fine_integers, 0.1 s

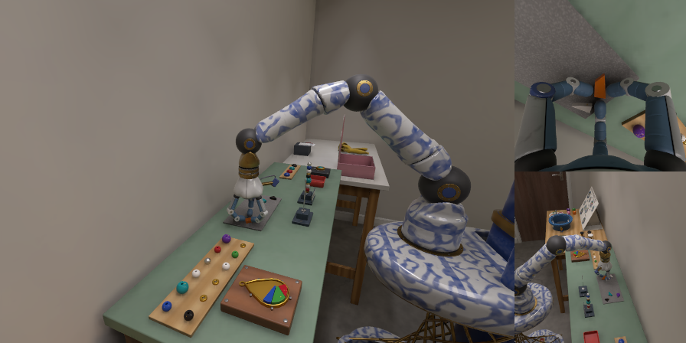R 589 68 14, 1 -1 -100, -13 99 -1, 23, tips 0 -20 132, 17 9 131, -16 10 131. Base. Camera 397 710 405, 24 -92 -32, -97 -25 1
58860,6794,1376,-2000,31295,-113,2274,0,-2015,13157,1661,940,13108,-1630,952,13119,0,0,0

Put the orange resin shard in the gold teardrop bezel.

58789,6724,1279,-1994,31288,-108,2492,0,-2033,13263,1827,999,13247,-1800,1004,13259,7,9,0
